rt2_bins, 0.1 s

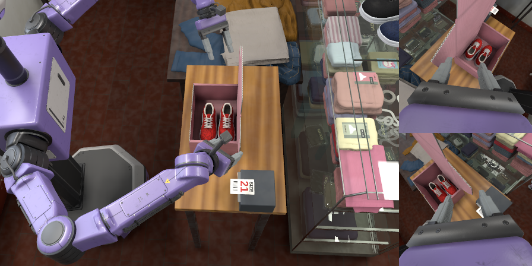R 636 -248 245, 49 53 -69, 73 -68 0, 62. L 659 126 220, 24 -67 -71, -94 -33 0, 62. Camera 559 -689 1196, 0 47 -88, 100 -9 -5

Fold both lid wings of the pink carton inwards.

0 128 129 127 128 128 128 87 139 138 132 126 128 135 88
